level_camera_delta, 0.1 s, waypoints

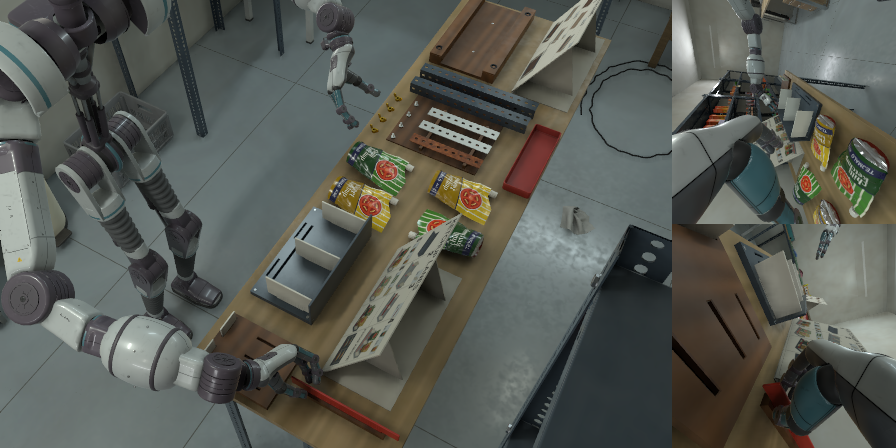R -85 1473 615, 57 78 -24, 49 -10 86, 18, tips 22 39 153, 30 76 155, 5 78 154. L 63 1294 1359, 66 65 -38, 50 1 87, 119, tips 21 14 152, 30 -130 154, 6 -130 154. Base. Camera 1499, -1 81 59, 100 1 0

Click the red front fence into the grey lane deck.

R500500500500500499484t500507500i500490500m500490500 L499500500500499500500i500500500m500500500 B500500500
